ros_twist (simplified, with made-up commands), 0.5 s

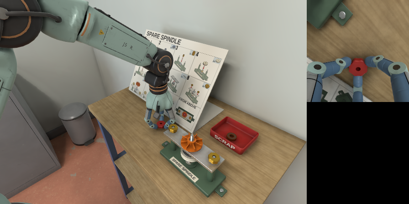R 487 -16 20, -1 0 -100, -25 97 1, 29, tips 0 -22 146, 20 11 146, -20 11 147. Base. Camera 183 -404 486, 47 65 -59, 77 -63 -9

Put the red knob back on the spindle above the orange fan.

twist: {linear: {x: -0.006, y: -0.019, z: 0.089}, angular: {x: 0.00, y: 0.00, z: 0.13}}
gripper: {position: 0.013}
thumb: {thumb_x: 0.000, thumb_y: 0.005, thumb_z: -0.003}
index: {index_x: -0.005, index_y: -0.003, index_z: -0.002}
middle: {middle_x: 0.004, middle_y: -0.004, middle_z: -0.002}
cmd_vel: {linear: {x: 0.000, y: 0.000}, angular: {z: 0.000}}
